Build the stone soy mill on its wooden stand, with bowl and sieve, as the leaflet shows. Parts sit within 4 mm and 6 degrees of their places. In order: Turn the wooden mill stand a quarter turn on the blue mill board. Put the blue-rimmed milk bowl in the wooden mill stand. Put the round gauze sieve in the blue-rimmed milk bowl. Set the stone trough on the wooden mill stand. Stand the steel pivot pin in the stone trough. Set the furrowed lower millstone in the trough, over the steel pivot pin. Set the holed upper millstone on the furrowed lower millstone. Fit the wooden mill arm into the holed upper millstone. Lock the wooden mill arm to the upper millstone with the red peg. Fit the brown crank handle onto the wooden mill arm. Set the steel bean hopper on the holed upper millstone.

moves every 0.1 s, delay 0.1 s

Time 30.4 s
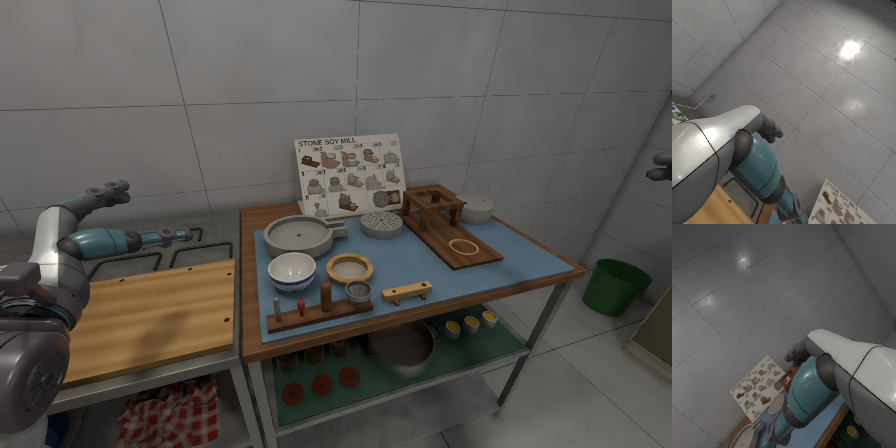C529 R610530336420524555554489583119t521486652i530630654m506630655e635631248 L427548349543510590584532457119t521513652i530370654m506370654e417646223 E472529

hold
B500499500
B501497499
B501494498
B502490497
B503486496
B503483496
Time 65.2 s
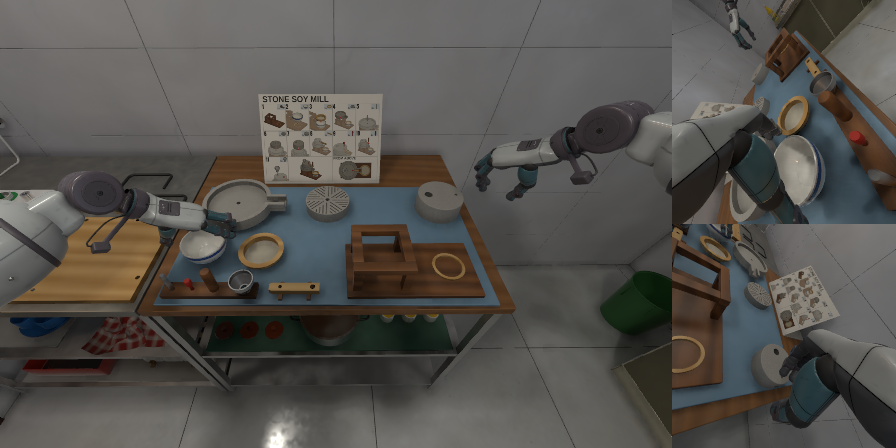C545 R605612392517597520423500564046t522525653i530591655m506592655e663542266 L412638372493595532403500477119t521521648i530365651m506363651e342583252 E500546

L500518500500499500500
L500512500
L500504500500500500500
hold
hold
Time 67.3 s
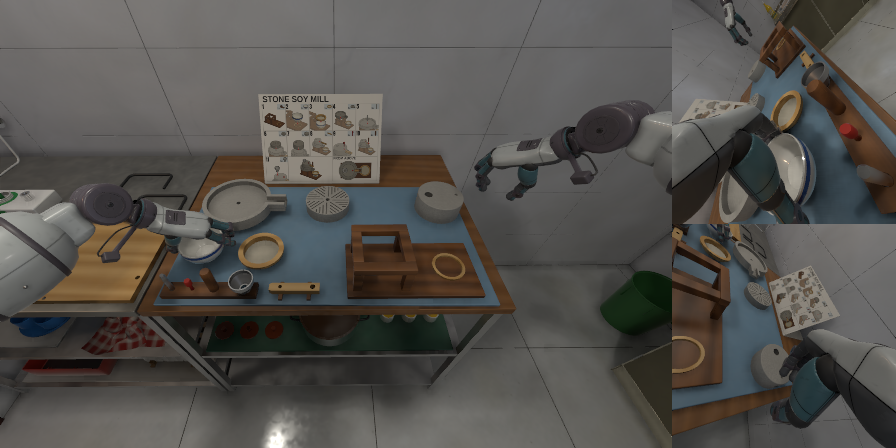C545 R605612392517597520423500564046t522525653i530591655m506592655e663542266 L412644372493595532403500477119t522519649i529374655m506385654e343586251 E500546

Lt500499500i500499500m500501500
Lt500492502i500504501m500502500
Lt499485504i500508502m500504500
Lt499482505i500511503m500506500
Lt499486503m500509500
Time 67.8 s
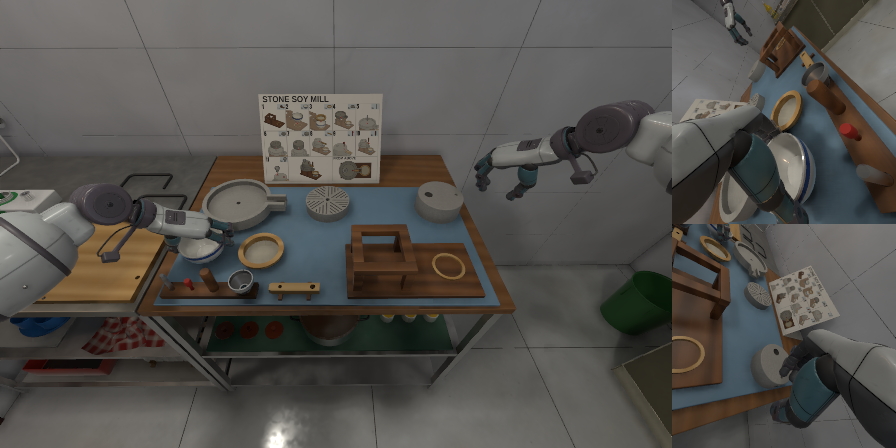C545 R605612392517597520423500564046t522525653i530591655m506592655e663542266 L412644372493595532403500477112t522514650i529378656m506385654e343586251 E500546

Lt500486503i500509502m500511499
hold
hold
L501491500
L504481499500501500500
L516473499500503500500
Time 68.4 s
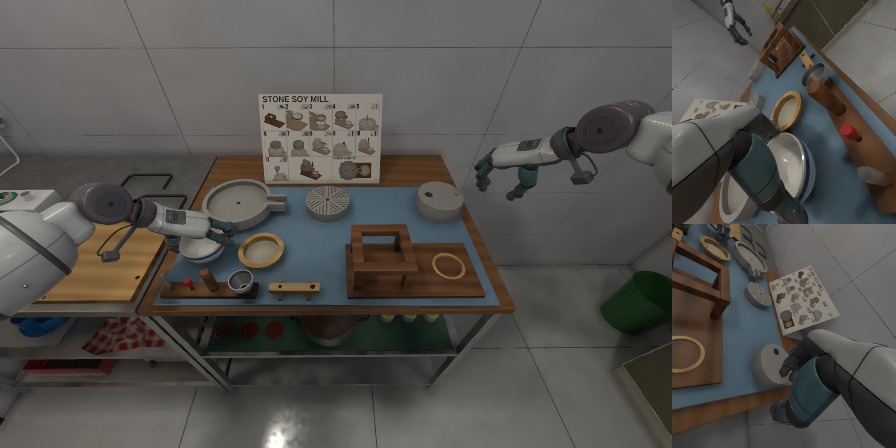C545 R605612392517597520423500564046t522525653i530591655m506592655e663542265 L412643372492595531403500477112t522513651i530378656m505385654e343586251 E500546

L529474497500505500500
L540478497500506499500
L545484496500507500500e511507520
L548487496500508500500e514509523
L549487496500509500500e517511525
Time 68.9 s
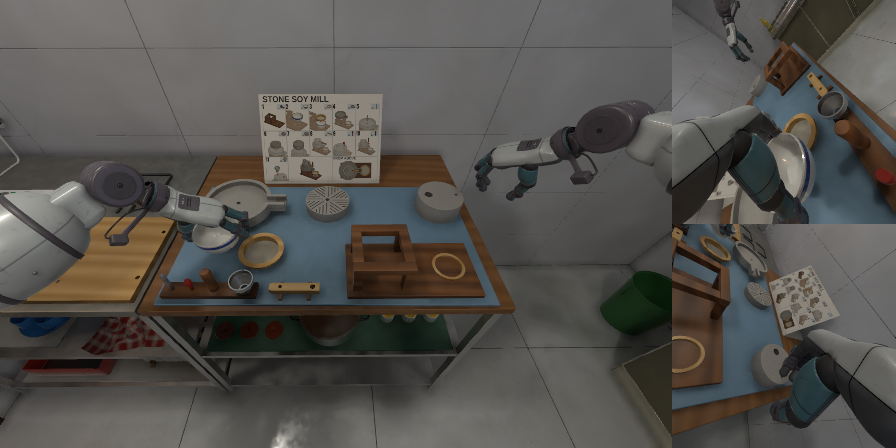C545 R605612392517597520423500564046t522525653i530591655m506592655e663542266 L427631370495595532401500486112t523513651i530378656m505385654e346587258 E500546

L549487495500509499500e519512526
L548487496500508500500e520511526
L548487496500508500500t498487503i499510502m501512500e521510528
L548487496500508499500
L548488495499508499500
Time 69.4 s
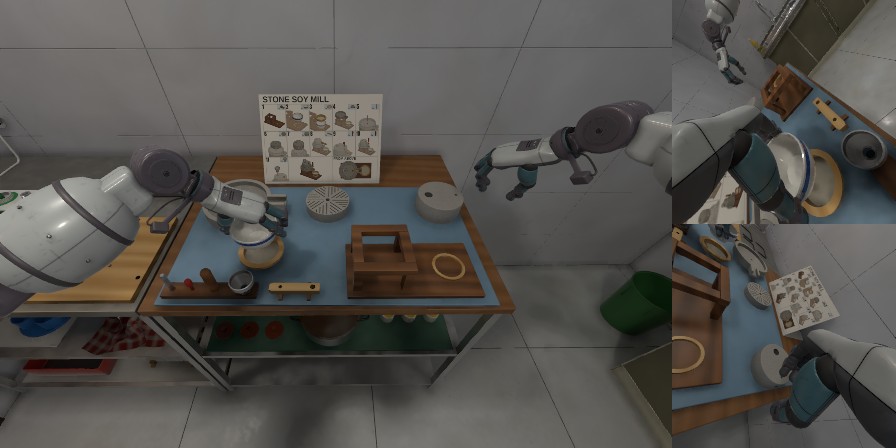C545 R605612393517596520423500564046t522525653i530591655m506592655e663542266 L453625369500595533400500501112t523514651i530378656m506385654e356593272 E500546

L548486496500508500500
L548486496500509500500
L548487495500509500500
L548487495500508500500
L548487495500508500500
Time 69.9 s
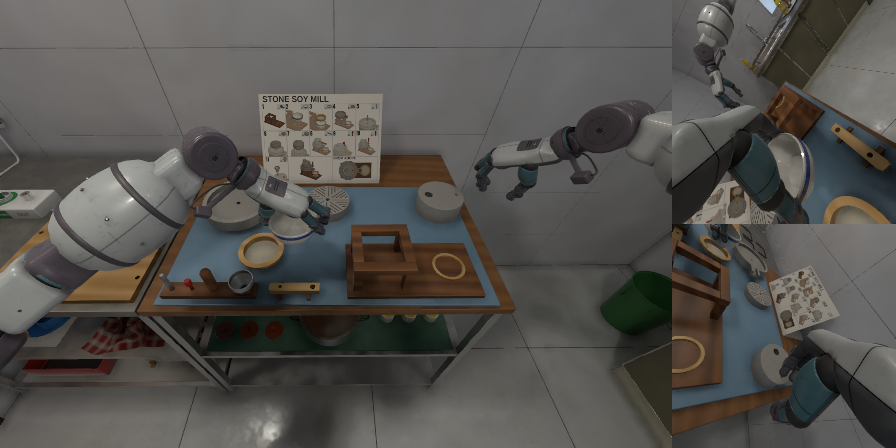C545 R605612392517597520423500564046t522525653i530591655m506592655e663542265 L478618366505595532401500516112t522515651i530380656m506386655e370597288 E500546

L548487496500508499500
L549488496500508499500
L549491496500508500500
L549494496500509500500
L549497496500509500500
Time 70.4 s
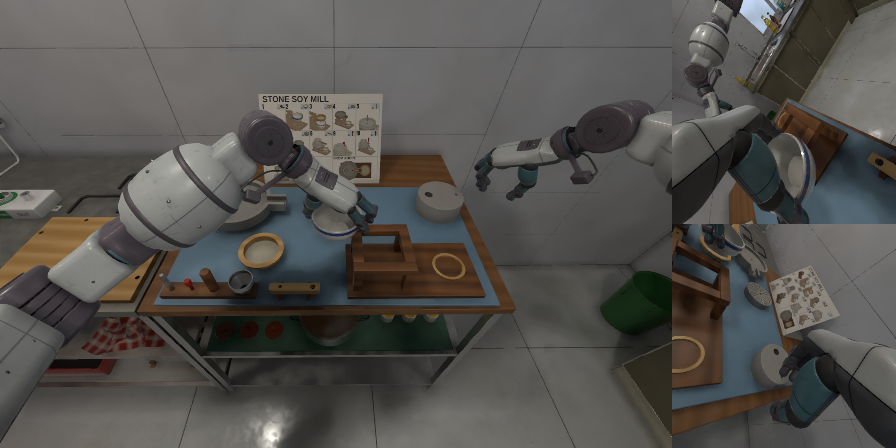C545 R605612392517597520423500564046t522525653i530591655m506592655e663542266 L504613364510595531405500530112t522515651i530380656m506386655e388599303 E500546

L550499495500508500500
L550499495500508500500
L550499495500508499500
L549499496501508499500e540496517
L549499496501509500500t497486502i499507501m501510499
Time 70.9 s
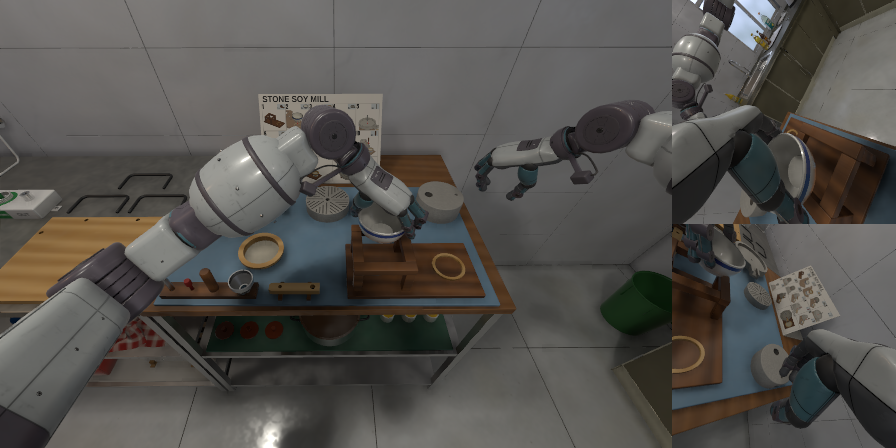C545 R605612392517597520423500564046t522525653i530591655m506592655e663542265 L531612362515595528411500545112t522515651i530380656m506386655e410599314 E500546

L549500496501509500500
L549503495500508499500
L546511496500507499500i500508502m500513499
L543520496500507500500
L539528497501507500500
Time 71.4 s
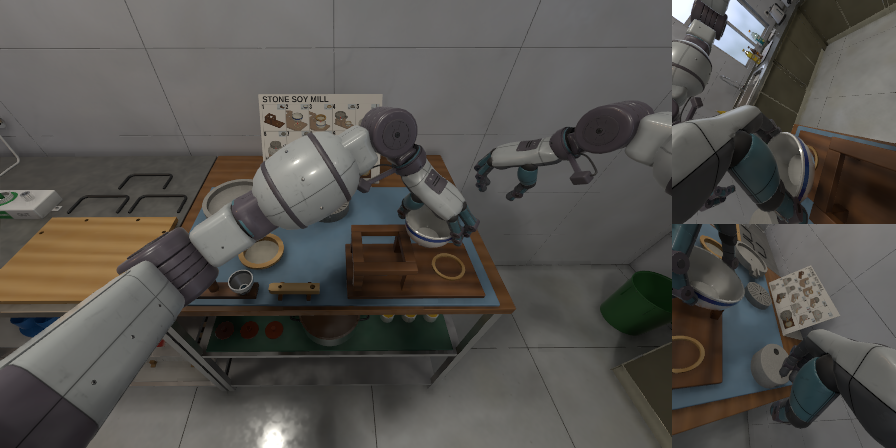C545 R605612393517597520423500564046t522525653i530591655m506592655e663542266 L556614360519595526418501558110t522512651i530378656m506384655e432598321 E500546

L535532497501506500500
L529534497500505499500t498490502i499512503
L523531497500504499500
L513524499
L505517500i499511502m501510499
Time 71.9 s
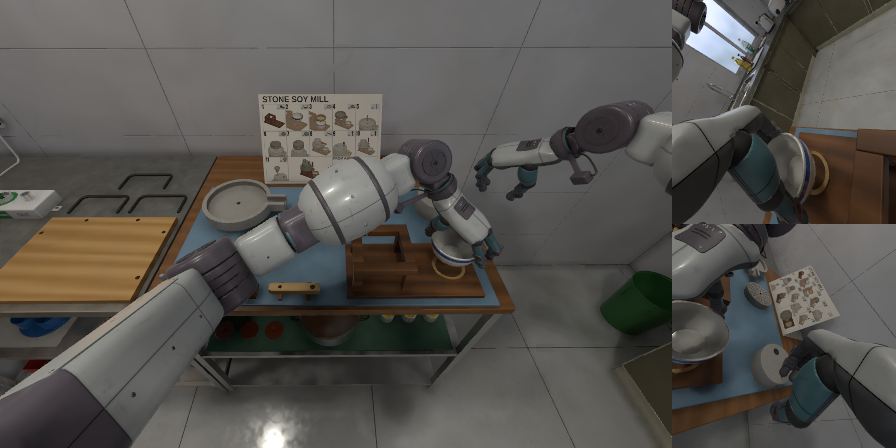C545 R605612392517597520423500564046t522525653i530591655m506592655e663542266 L574631358522595523425501566113t522514651i530377656m506386655e448602319 E500546

L500510500
L499505500
hold
L500501500
hold
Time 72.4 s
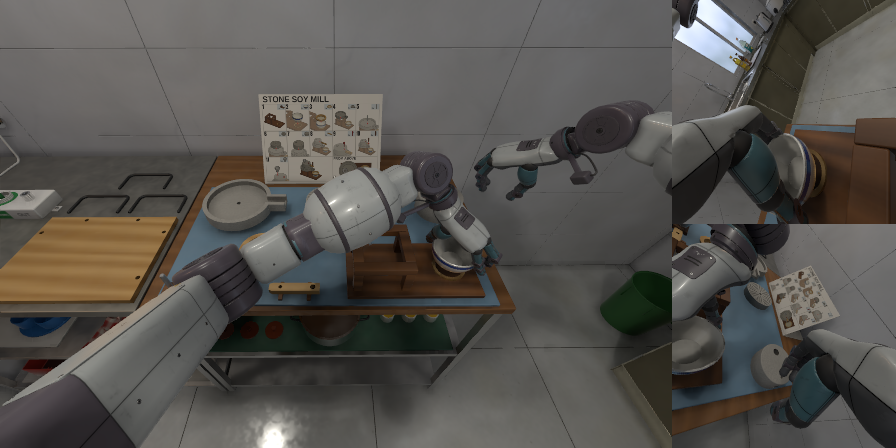C545 R605612393517597520423500564046t522525653i530591655m506592655e663542266 L575636358522595524425501566113t522516651i530377656m506386655e450604318 E500546

hold
hold
L498500497501500501500
L497502495
L498503496
L499504499
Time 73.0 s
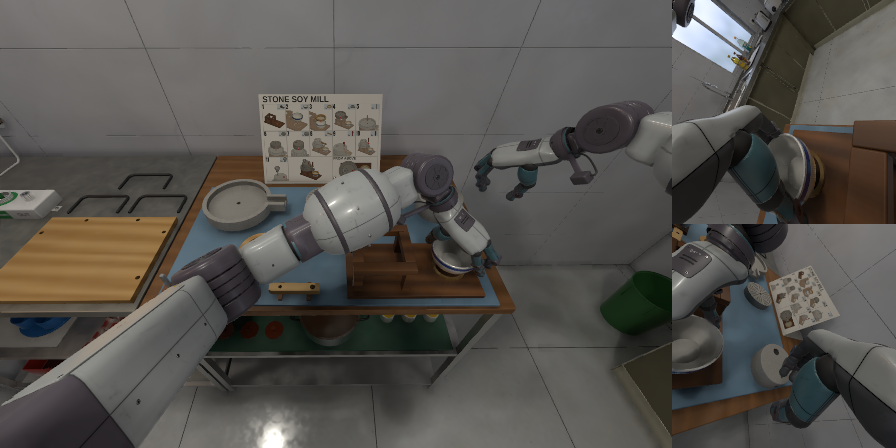C545 R605612393517597520423500564046t522525653i530591655m506592655e663542266 L575637358521595525425500566113t522516651i530377656m506386655e449605317 E500546

L500506500
L500508500e499499500
L500506500t499487503i498511502m501509500e499499501
L500503500
hold
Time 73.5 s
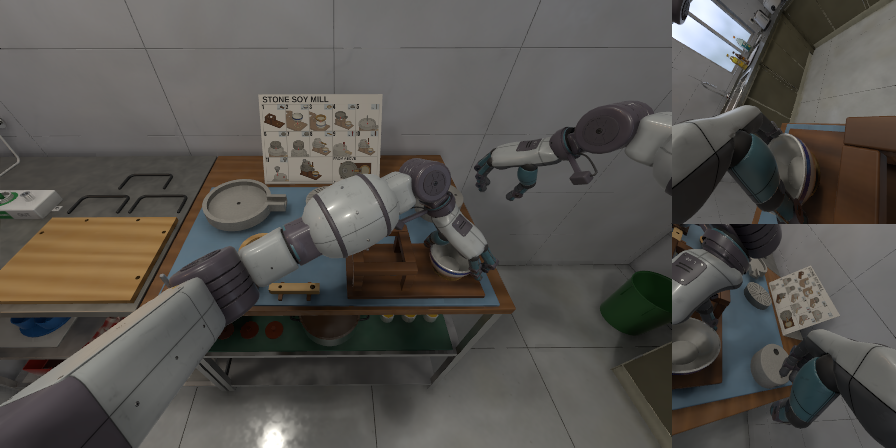C545 R605612393517597520423500564046t522525653i530591655m506592655e663542266 L574640358521595525425500566114t522516650i530377656m506387655e448605317 E500546

hold
L500501500
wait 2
Lt500493502i499505501m500504500
Lt500499500i500499500m500500501
L500500500t500500499m500499500
Lt500500499i500498500
Lt500501499m500499499
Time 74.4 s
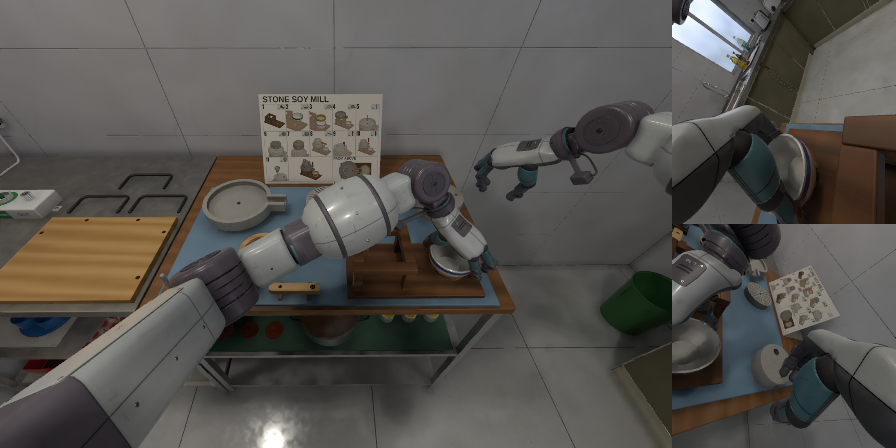C545 R605612393517597520423500564046t522525653i530591655m506592655e663542266 L574641357522595524425500566116t522518650i530377656m506386656e448605317 E500546

Lt500502500i500498500m500499500
Lt499505497i500494498m500495500
Lt499505497i500492497m500490500
Lt500502498i500493497m500488499
L500498500t500499500i500491496m500488498
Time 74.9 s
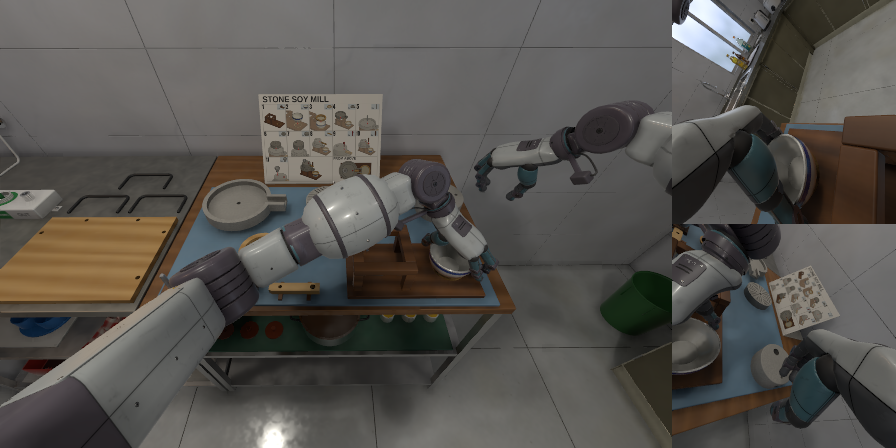C545 R605612393517597520423500564046t522525653i530591655m506592655e663542266 L574640357521595525425500566119t521523647i530375655m506381655e448605317 E500546

L500490500t500498501m500490497
L500481500t500497502i500492497m500493498
L500477499t500497502
L500479499t500497502
L500487500t500497502
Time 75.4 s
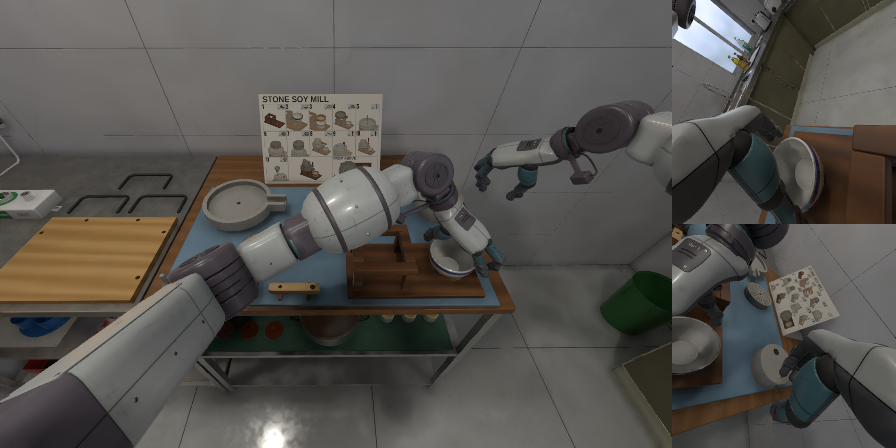C545 R605612393517597520423500564046t522525653i530591655m506592655e663542266 L574634357521595525425500566119t521521648i529369653m506366652e448603318 E500546

Lt500498501
hold
hold
L492493501500499501500t500498501i500504501m500502501
L482486502500498501500t500495503i500507502m500505502
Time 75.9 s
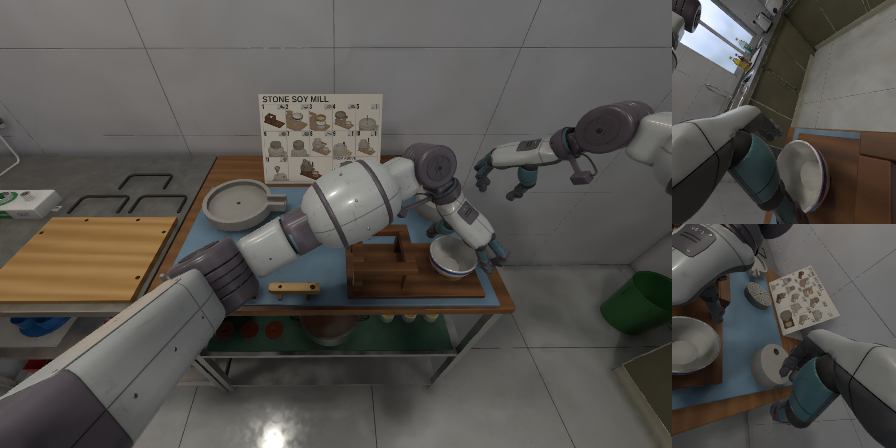C545 R605612393517597520423500564046t522525653i530591655m506592655e663542266 L574631357521595525425500566119t521518650i529368653m506366652e448602319 E500546

L470479504500496500500t500492503i500509501m500508502
L461477504499494500500t500490502i501507499m500510501
L452481505499493500500t500490502i501506499m500511501
L447489505499492500500t500492500i500507499m500511500
L444497506499492500500t500492500i500508500m500511500
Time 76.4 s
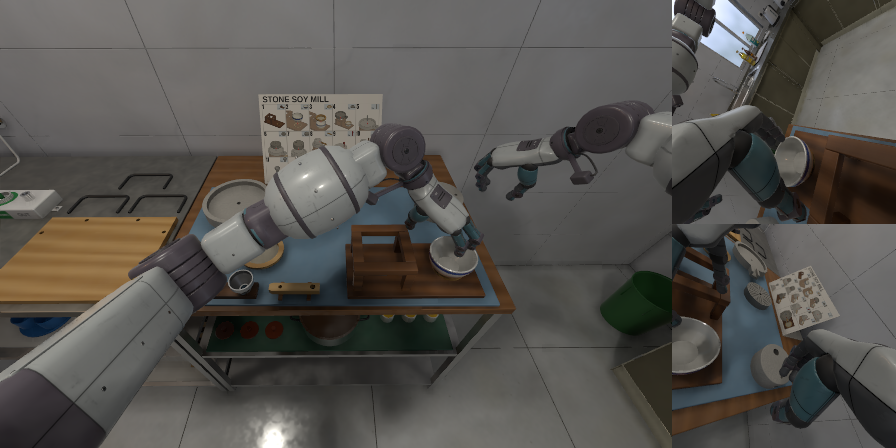C545 R605612393516597520423500564046t522525653i530591655m506592655e663542266 L555621359518595526419499559104t522505653i530383655m506379655e434600319 E500546

L444499506499492500500t500491500i500510500m500511500e451500487
L445499506498492501500t500490500i500510500m500511500
L445499506498492501500t500489500i500511500m500511500
L445501506499492500500t500489500i500511500m500511500
L444501506499491500500t500489500i500511500m500511500
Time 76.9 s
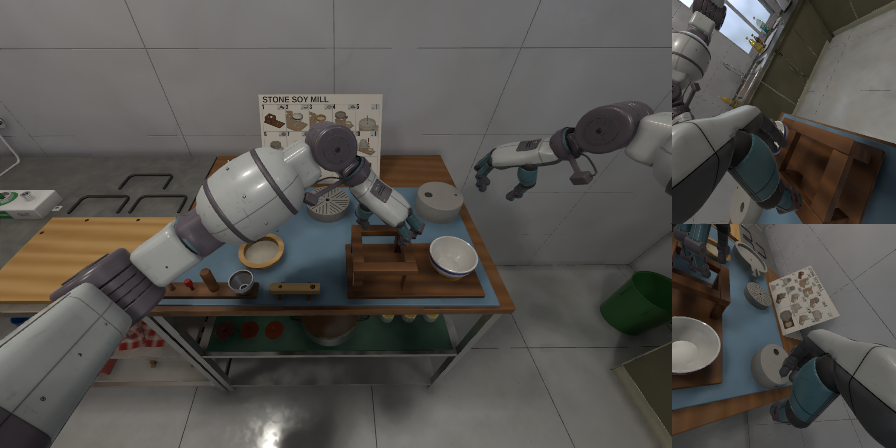C545 R605612393517597520423500564046t522525653i530591655m506592655e663542266 L526620362514595527411500546072t522491653i530399655m506397655e408601312 E500546

L444500506499491501500t500489500i500511500m500511500
L444501506499492501500t500490500i500505500m500505500
L445502506499492501500t500490500i500504500m500505500
L445504506499492500500t500500499i500502500m500502500
L446508506499492500500t500495499i500507499m500505499e462493474
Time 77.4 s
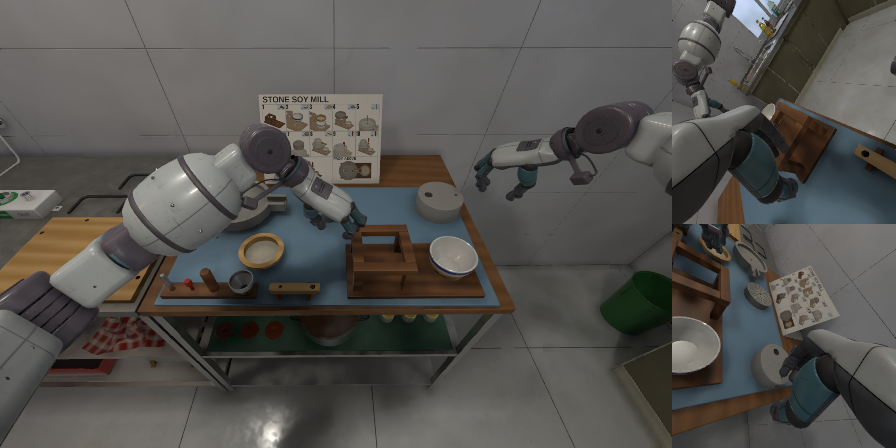C545 R605612393516597520423500564046t522525653i530591655m506592655e663542266 L496621365509596528405500532045t522475653i530411655m506409655e386600299 E500546

L446513506499492501500t500499500i500501500m500502500
L447516505499492501500t500497501i500499500
L447516506499492500500t500497500i500501500m500501500
L447517506499492500500t500490499i500506499m500504499
L446517506499492501500t500499500i500499500m501500500
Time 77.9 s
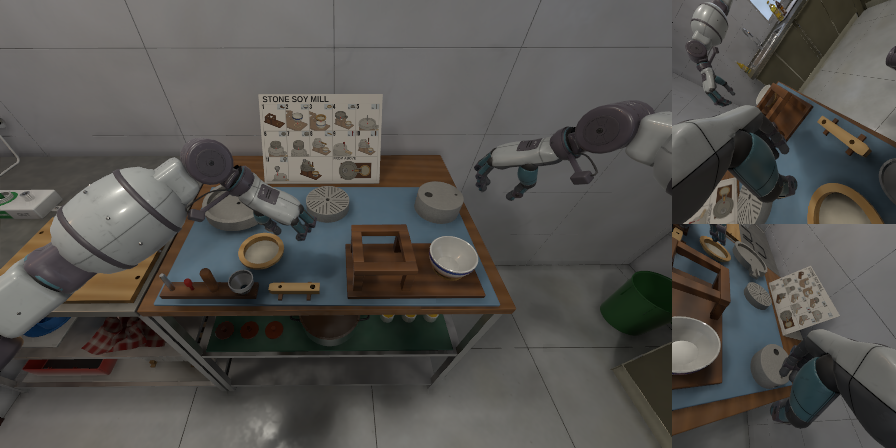C545 R605612393517597520423500564046t522525653i530591655m506592655e663542266 L468627368506596527402501517038t522472653i530414654m506412654e367597284 E500546

L446517505499492501500m500499500
L448516506499492501500
L451518505499493501500e480490476
L457517505500493500500t500501500e483491480
L472516503
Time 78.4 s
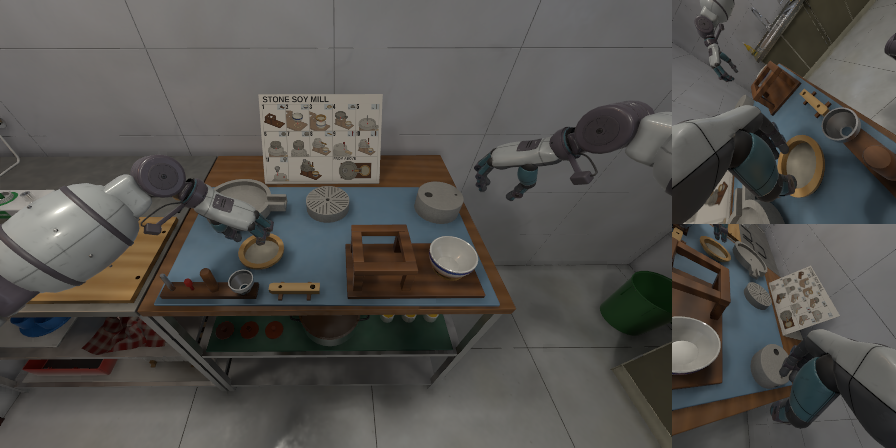C545 R605612393517596520423500564046t522525653i530591655m506592655e663542266 L440637371501597526400500504039t522471653i530412654m506412654e355594270 E500546

L488515501500498501500
L497509501
L499506500
L500503500500500500500
L500502500
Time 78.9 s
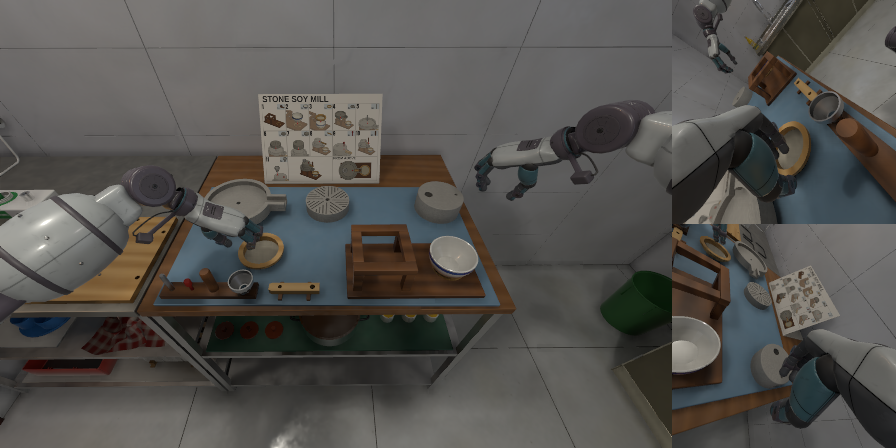C545 R605612392517597520423500564046t522525653i530591655m506592655e663542265 L435642371500597526400500501039t521472653i530412654m506412654e352593266 E500546

hold
hold
hold
L500505501
L500511501
L500516501
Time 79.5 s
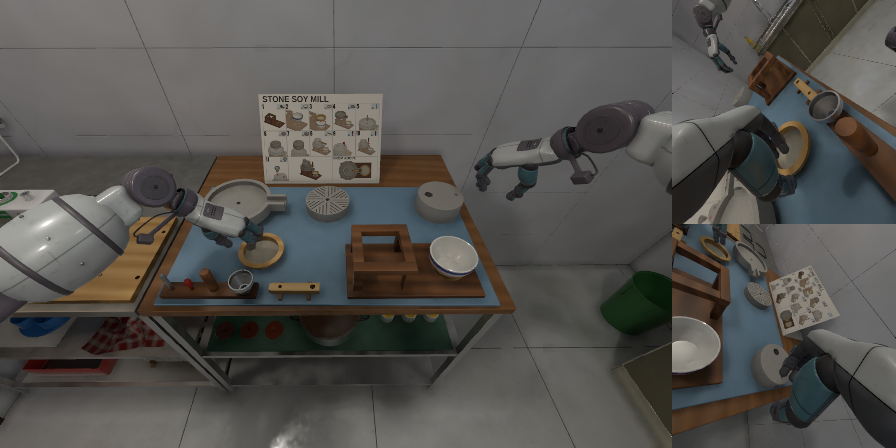C545 R605612392517597520423500564046t522525653i530591655m506592655e663542266 L435643371500597526400500501039t521472653i530412654m506412654e353594266 E500546

L500516501
L500514501
L500511501
L500507500
hold
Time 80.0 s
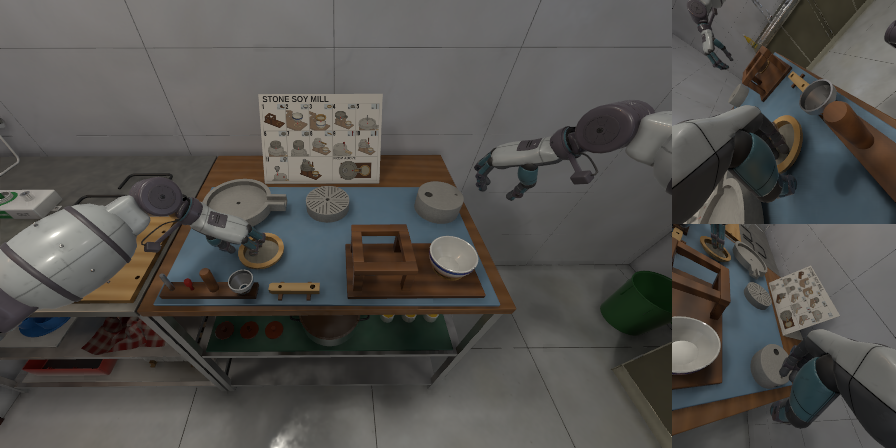C545 R605612393517596520423500564046t522525653i530591655m506592655e663542266 L435649372500597526400500501039t521472653i530413654m506412654e354596266 E500546

Li500498501
Li501498501
Lt500499500i501499501m500501500
Lt500495500i501503500m500504500
hold
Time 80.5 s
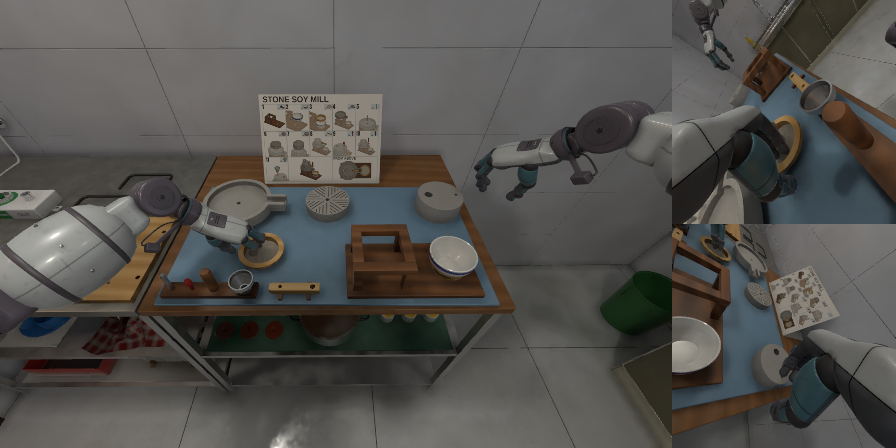C545 R605612393517597520423500564046t522525653i530591655m506592655e663542266 L435649372501597526400501501038t521471653i529413654m506413654e354596266 E500546

Lt500496500i500503500m500504500
Lt500496500i500503500m500504500
L499506500m500504500
Lt500497500i500503500m500504500
Lt500497500m500504500
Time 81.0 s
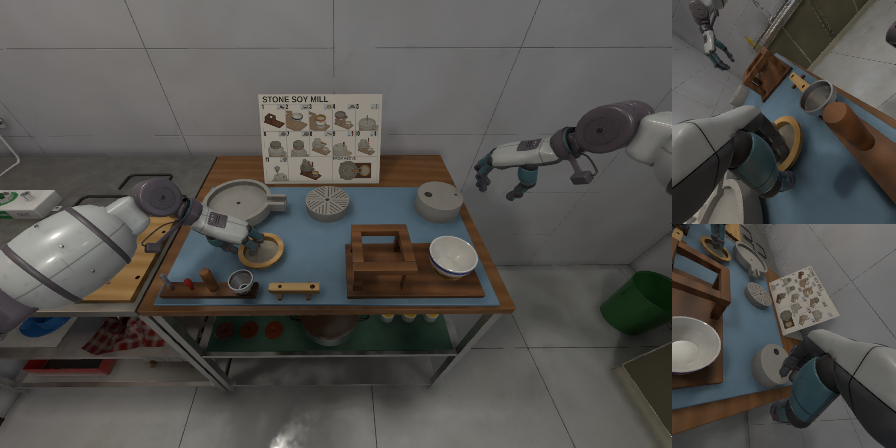C545 R605612393517597520423500564046t522525653i530591655m506592655e663542266 L435649372501597526400501501027t522465653i529415654m506419654e354597266 E500546

Lt500497500i501503500m500504500
Lt499497500m500504500
Lt499501500i501504500m500504500
Lm500504500
Lm500504500
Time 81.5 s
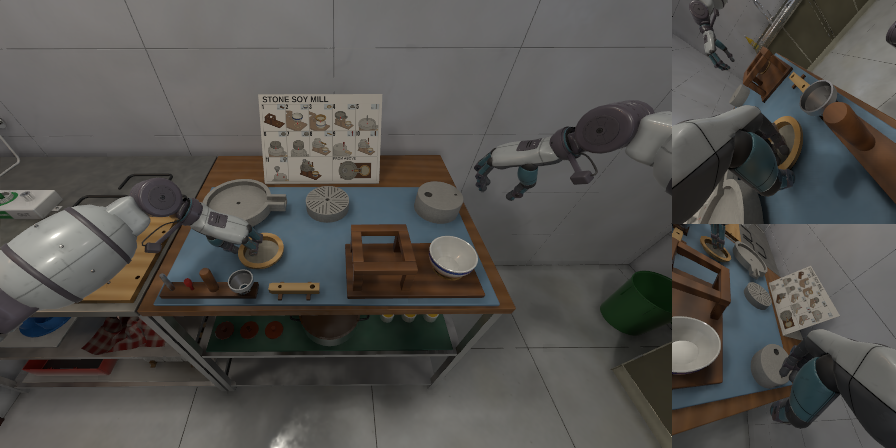C545 R605612393517597520423500564046t522525653i530591655m506592655e663542266 L435649372501597526400501501022t521463653i530415654m506425654e354597266 E500546

Li500505500m500505500
Lm500505500
Li500505500m500499500
Li501506500m500498500
hold
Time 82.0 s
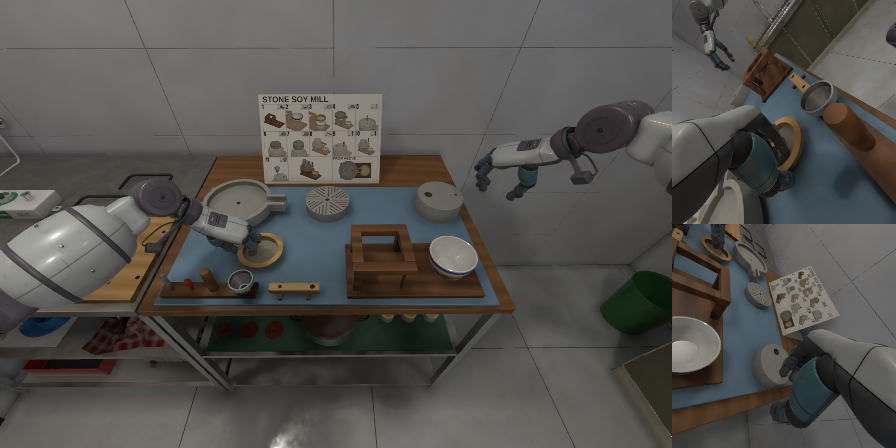C545 R605612393517596520423500564046t522525653i530591655m506592655e663542266 L435649372501597526400501501021t521465653i529418655m506429655e354597266 E500546

Li501507500
Li500508499
Li500509499
Li500508499
hold
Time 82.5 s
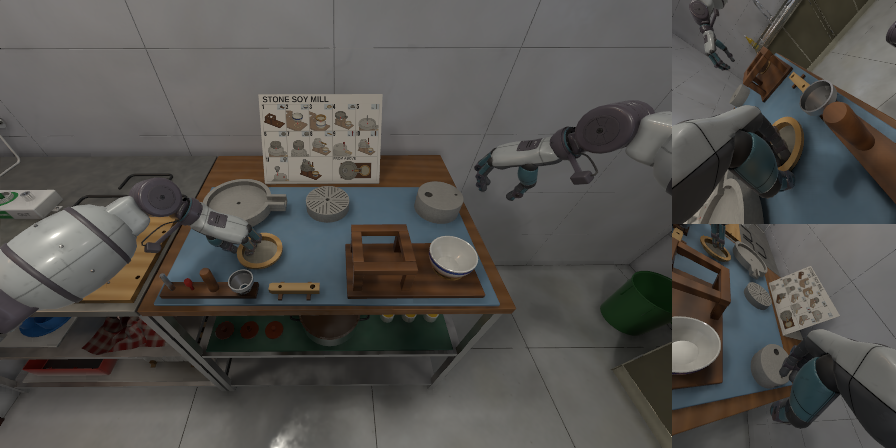C545 R605612393517596520423500564046t522525653i530591655m506592655e663542266 L435649372501597526400501501017t521465653i529427654m506428655e354597266 E500546

Li500504500
Li500503501
hold
Lt501497500
Lt501490498i500503498m500503499
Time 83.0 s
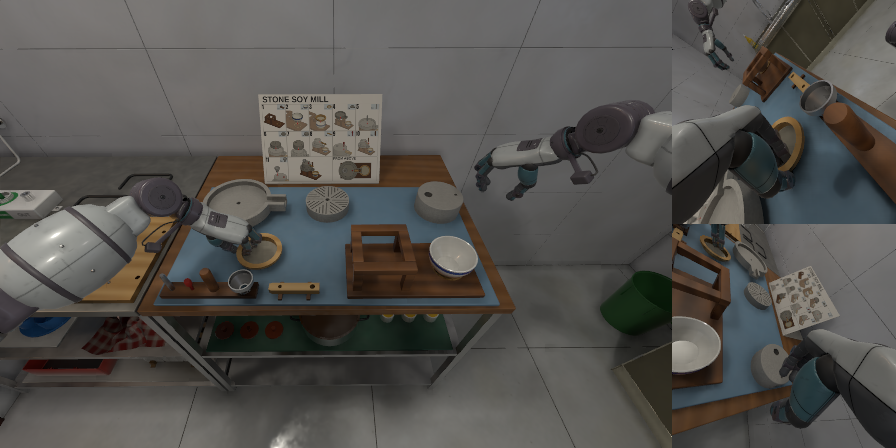C545 R605612393517596520423500564046t522525653i530591655m506592655e663542266 L435649372501597526400501501015t521466654i529433655m506428655e354596266 E500546

Lt502483496i500507496m500505498
Lt502478494i500510495m500506497
Lt502480494
Lt502480494i500510496m500505498
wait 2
Le498494502
Le494485504
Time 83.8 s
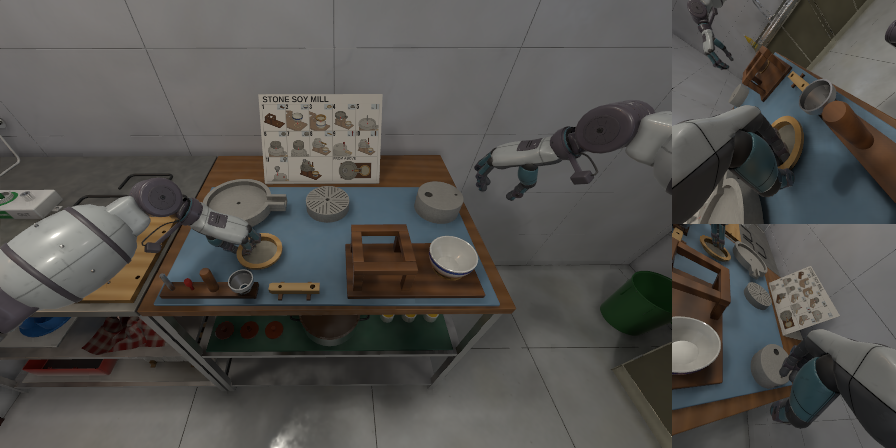C545 R605612393517596520423500564046t522525653i530591655m506592655e663542266 L435649372500597526400500501010t521462653i529434653m505430654e354596266 E500546

Le491479506
L500505500e491477507
Le492477507
Le493478507
Le494479507
